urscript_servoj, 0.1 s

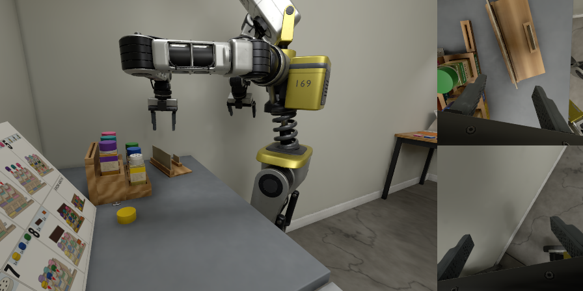R joints 142 -7 -132 135 -60 67 0, 255 -164 253, 12 -64 -76, -98 -19 0, 110. L joints 86 52 -91 108 85 -81 6, 438 201 202, 7 -7 -99, -77 -64 0, 66. Torso joints 488. Base. Camera -195 779 344, 51 -82 -25, -84 -54 4
servoj([2.4836, -0.1292, -2.3038, 2.3492, -1.0460, 1.1656, 0.0023]) # right
rq_move(0) # right
servoj([1.4930, 0.9105, -1.5804, 1.8909, 1.4891, -1.4191, 0.1116]) # left
rq_move(102) # left
set_torso([0.488])
set_base([0.000, 0.000, 0.0000])

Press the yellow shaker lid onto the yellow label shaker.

servoj([1.4728, 1.0876, -1.5765, 1.9854, 1.4926, -1.4224, 0.0033]) # left
set_base([0.000, 0.000, 0.0004])
